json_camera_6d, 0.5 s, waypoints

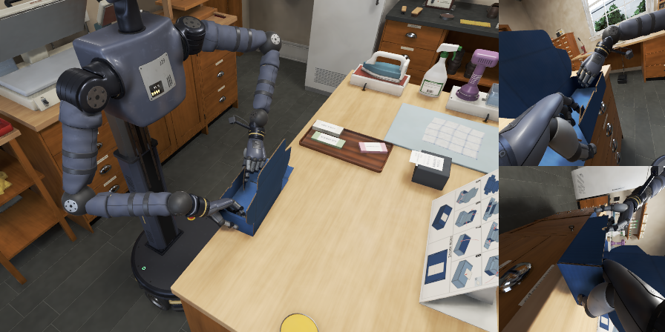R -45 198 1111, 62 75 25, 48 -61 63, 3, tips 8 40 121, 19 57 124, 4 59 124, -12 59 121, -28 59 109. L -16 29 1262, -28 88 39, -15 -44 89, 43, tips 15 -8 124, 15 -87 125, 6 -44 75, -10 -40 66, -22 -39 59. Base. Camera 1799, -1 -74 -68
{"right": {"position": [-0.045, 0.198, 1.111], "rotation": [-0.624, 0.274, 0.732, 0.479, -0.606, 0.635], "gripper": 0.003, "thumb": [0.008, 0.040, 0.121], "index": [0.019, 0.057, 0.124], "middle": [0.004, 0.059, 0.124], "ring": [-0.012, 0.059, 0.121], "little": [-0.028, 0.059, 0.109]}, "left": {"position": [-0.016, 0.029, 1.262], "rotation": [-0.950, -0.189, -0.248, -0.146, -0.436, 0.888], "gripper": 0.043, "thumb": [0.015, -0.008, 0.124], "index": [0.015, -0.087, 0.125], "middle": [0.006, -0.044, 0.075], "ring": [-0.010, -0.040, 0.066], "little": [-0.022, -0.039, 0.059]}, "base": [0.000, 0.000, 0.000]}

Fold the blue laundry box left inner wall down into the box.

{"right": {"position": [-0.045, 0.208, 1.120], "rotation": [-0.641, 0.262, 0.721, 0.478, -0.599, 0.642], "gripper": 0.001, "thumb": [0.020, 0.069, 0.107], "index": [0.020, 0.040, 0.117], "middle": [0.005, 0.051, 0.121], "ring": [-0.012, 0.056, 0.120], "little": [-0.028, 0.058, 0.108]}, "left": {"position": [0.041, -0.024, 1.262], "rotation": [-0.950, -0.189, -0.250, -0.147, -0.438, 0.887], "gripper": 0.042, "thumb": [0.015, -0.008, 0.124], "index": [0.015, -0.085, 0.125], "middle": [0.006, -0.044, 0.075], "ring": [-0.010, -0.040, 0.066], "little": [-0.021, -0.039, 0.059]}, "base": [0.000, 0.000, 0.000]}
